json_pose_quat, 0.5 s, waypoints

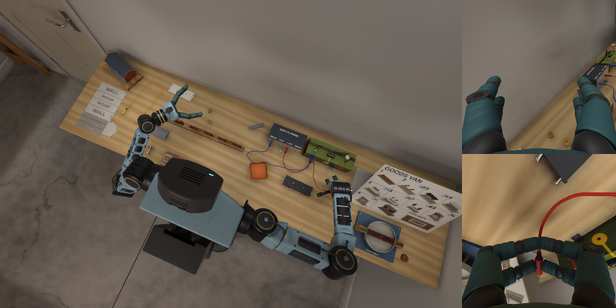R 379 -551 79, 22 -22 -95, 76 65 3, 0, tips 19 -4 108, 19 6 109, -19 10 108, -19 -10 108. L 447 223 303, 80 -59 -7, -58 -74 -35, 112, tips 19 66 131, 19 -66 131, -19 -66 131, -19 66 131. Base. Camera 52 -125 1294, 23 9 -97, 39 -92 1
{"right": {"position": [0.379, -0.551, 0.079], "rotation": [0.149, 0.418, 0.895, -0.055], "gripper": 0.000, "thumb": [0.019, -0.004, 0.108], "index": [0.019, 0.006, 0.109], "middle": [-0.019, 0.010, 0.108], "ring": [-0.019, -0.010, 0.108]}, "left": {"position": [0.447, 0.223, 0.303], "rotation": [0.094, 0.643, -0.350, 0.675], "gripper": 0.112, "thumb": [0.019, 0.066, 0.131], "index": [0.019, -0.066, 0.131], "middle": [-0.019, -0.066, 0.131], "ring": [-0.019, 0.066, 0.131]}, "base": [0.000, 0.000, 0.000]}

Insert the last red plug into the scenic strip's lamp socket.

{"right": {"position": [0.414, -0.558, 0.074], "rotation": [0.065, 0.231, 0.970, -0.044], "thumb": [0.019, 0.005, 0.100], "index": [0.019, -0.009, 0.095], "middle": [-0.019, -0.004, 0.096], "ring": [-0.019, 0.004, 0.096]}}
